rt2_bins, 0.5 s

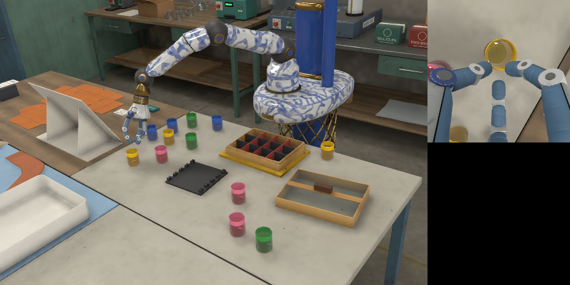R 687 -279 101, 39 1 -92, 1 -100 -1, 19, tips 0 -18 146, 15 9 146, -15 9 146. Base. Camera 1557 1038 887, -62 -62 -47, -68 73 -8

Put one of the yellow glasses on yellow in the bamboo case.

0 145 111 124 128 124 127 221 128 128 128 128 128 128 128 128 128 128 128 128
